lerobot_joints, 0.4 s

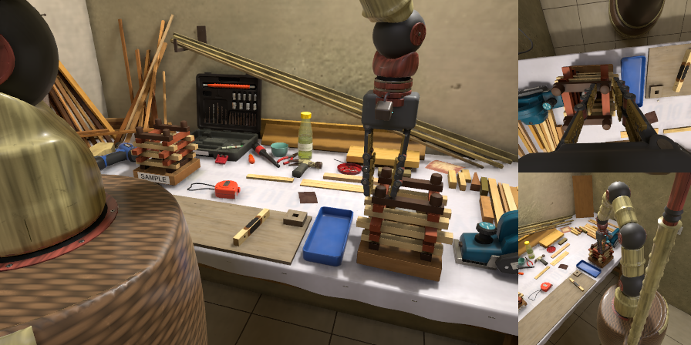R joints 57 22 34 87 -1 37 -36, 341 -487 185, -1 0 -100, 36 93 0, 34. Torso joints 415. Base. Camera -325 -288 503, 92 6 -40, 5 -100 -3
{"j1.pos": 57.3, "j2.pos": 22.2, "j3.pos": 34.3, "j4.pos": 86.9, "j5.pos": -0.6, "j6.pos": 36.6, "j7.pos": -35.8, "grip.pos": 26, "t1.pos": 415.1, "forward.pos": 0.0, "left.pos": 0.0, "turn_left.pos": 0.0}

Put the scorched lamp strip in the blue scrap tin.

{"j1.pos": 57.2, "j2.pos": 19.4, "j3.pos": 33.7, "j4.pos": 88.4, "j5.pos": -0.4, "j6.pos": 38.0, "j7.pos": -35.9, "grip.pos": 26, "t1.pos": 415.1, "forward.pos": 0.0, "left.pos": 0.1, "turn_left.pos": 0.0}
